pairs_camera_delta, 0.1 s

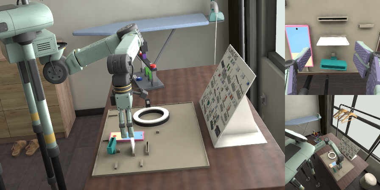R -51 120 1358, 12 92 38, -4 38 -92, 86. Base. Camera 1497, -11 -92 -38

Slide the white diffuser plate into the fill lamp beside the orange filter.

position x=+2 y=+6 z=+2 rotation rx=-0.3 ry=-0.7 rz=-0.8 | base forward=+0 left=+0 turn_left=+0.0
